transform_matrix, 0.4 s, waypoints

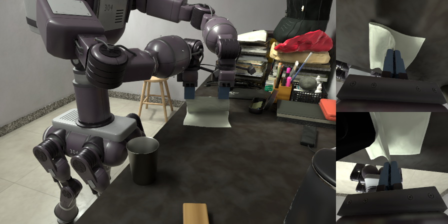R 561 -90 837, -1 1 -100, 31 -95 -1, 2. L 681 -45 838, 0 0 -100, 33 -94 0, 2. Camera 823 -960 1172, -34 85 -41, 93 37 0
right matrix: 0.949 0.315 -0.005 0.561 0.315 -0.949 0.008 -0.090 -0.003 -0.009 -1.000 0.837; gripper: 0.002
left matrix: 0.943 0.331 -0.001 0.681 0.331 -0.943 0.000 -0.045 -0.001 0.000 -1.000 0.838; gripper: 0.002

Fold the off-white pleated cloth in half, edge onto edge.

right matrix: 0.949 0.315 0.002 0.571 0.315 -0.949 0.011 -0.128 0.005 -0.010 -1.000 0.807; gripper: 0.000
left matrix: 0.943 0.332 0.004 0.692 0.332 -0.943 -0.002 -0.083 0.003 0.004 -1.000 0.807; gripper: 0.000
